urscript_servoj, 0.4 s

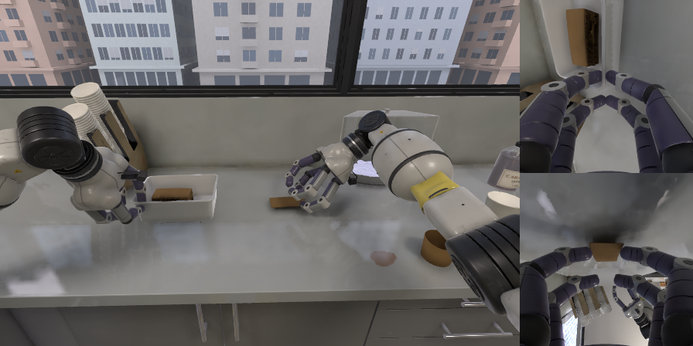R joints 84 -7 -37 22 -96 97 9, 893 97 43, -23 69 -68, -95 -32 0, 50, tips 30 -38 212, 29 38 212, -29 27 208, -29 -27 208. L joints 65 71 -44 128 -116 99 -116, 662 552 79, 54 18 -82, -78 -25 -57, 2, tips 29 10 235, 29 -17 234, -29 -11 234, -29 9 234. Torso joints 525. Camera 160 23 509, 86 22 -46, 25 -97 0
servoj([1.4666, -0.1191, -0.6386, 0.3793, -1.6739, 1.6943, 0.1568]) # right
rq_move(192) # right
set_thumb([0.030, -0.038, 0.212]) # right
set_index([0.029, 0.038, 0.212]) # right
set_middle([-0.029, 0.027, 0.208]) # right
set_ring([-0.029, -0.027, 0.208]) # right
servoj([1.1312, 1.2410, -0.7671, 2.2395, -2.0249, 1.7326, -2.0226]) # left
rq_move(253) # left
set_thumb([0.029, 0.010, 0.235]) # left
set_index([0.029, -0.017, 0.234]) # left
set_middle([-0.029, -0.011, 0.234]) # left
set_ring([-0.029, 0.009, 0.234]) # left
set_torso([0.525])

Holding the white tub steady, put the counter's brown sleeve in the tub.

servoj([1.5367, -0.1384, -0.6378, 0.3120, -1.6587, 1.7168, 0.1536]) # right
rq_move(211) # right
set_thumb([0.030, -0.030, 0.209]) # right
set_index([0.029, 0.027, 0.208]) # right
servoj([1.1296, 1.2422, -0.7671, 2.2417, -2.0280, 1.7297, -2.0209]) # left
rq_move(255) # left
set_thumb([0.029, 0.003, 0.232]) # left
set_index([0.029, -0.006, 0.230]) # left
set_middle([-0.029, -0.002, 0.230]) # left
set_ring([-0.029, 0.000, 0.230]) # left
